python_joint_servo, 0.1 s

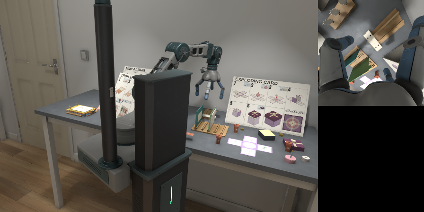R joints 76 22 36 63 -1 81 59, 41 -627 159, 0 1 -100, -91 -42 -1, 126, tips 0 -72 158, 124 0 138, 0 72 158, -124 0 138. Torso joints 583. Base. Camera -679 553 557, 66 -68 -33, -71 -70 3
arm.servo_j([1.318, 0.385, 0.636, 1.104, -0.017, 1.413, 1.022])
arm.gripper.move(0.126)
arm.move_thumb(0.000, -0.072, 0.158)
arm.move_index(0.124, 0.000, 0.138)
arm.move_middle(0.000, 0.072, 0.158)
arm.move_ring(-0.124, 0.000, 0.138)
torso.move(0.583)
base.move(0.000, 0.000, 0.000)

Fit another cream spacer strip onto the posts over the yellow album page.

arm.servo_j([1.296, 0.408, 0.651, 1.168, 0.004, 1.323, 1.019])
arm.move_middle(0.000, 0.073, 0.158)
